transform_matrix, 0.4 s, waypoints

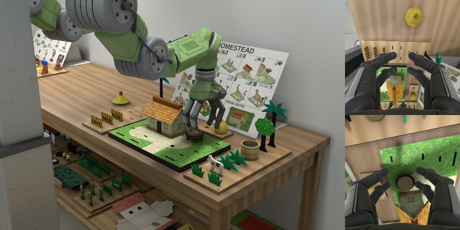R 449 -104 64, 0 0 -100, -99 14 0, 57, tips 19 -37 146, 18 37 147, -18 37 147, -18 -37 147. L 472 300 187, 0 0 -100, 100 1 0, 24, tips 19 20 147, 18 -20 147, -18 -20 147, -18 20 146. Base. Camera -409 -874 535, 64 68 -35, 73 -69 0
right matrix: -0.142 -0.990 0.004 0.449 -0.990 0.142 -0.004 -0.104 0.004 -0.004 -1.000 0.064; gripper: 0.057; thumb: 0.019 -0.037 0.146; index: 0.018 0.037 0.147; middle: -0.018 0.037 0.147; ring: -0.018 -0.037 0.147
left matrix: -0.006 1.000 0.003 0.472 1.000 0.006 0.000 0.300 0.000 0.003 -1.000 0.187; gripper: 0.024; thumb: 0.019 0.020 0.147; index: 0.018 -0.020 0.147; middle: -0.018 -0.020 0.147; ring: -0.018 0.020 0.146
base: 0.000 0.000 0.000

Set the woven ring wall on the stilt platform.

right matrix: -0.566 -0.824 0.000 0.464 -0.824 0.566 -0.011 -0.168 0.009 -0.006 -1.000 0.072; thumb: 0.019 -0.036 0.146
left matrix: -0.006 1.000 0.003 0.472 1.000 0.006 0.001 0.300 0.001 0.003 -1.000 0.187; middle: -0.018 -0.020 0.146
